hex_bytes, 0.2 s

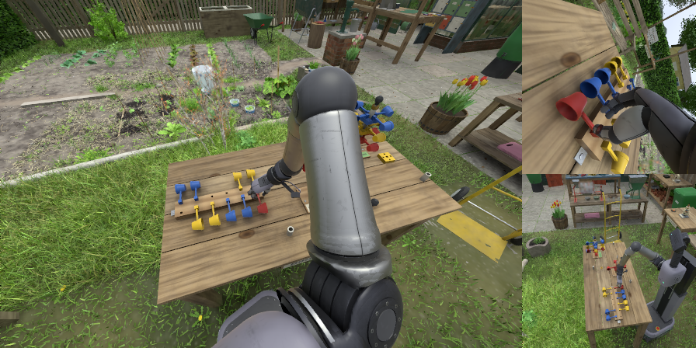R -6 572 374, -6 97 23, -96 0 -27, 21, tips 13 23 105, 20 56 105, 5 56 106, -8 34 55. Base. Head -33 50. Camera 646, 0 77 64, 100 0 0

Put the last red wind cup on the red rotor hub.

8347FC8D0800800800CEE8008038008007FE7F68007FD800800800800800800800800800
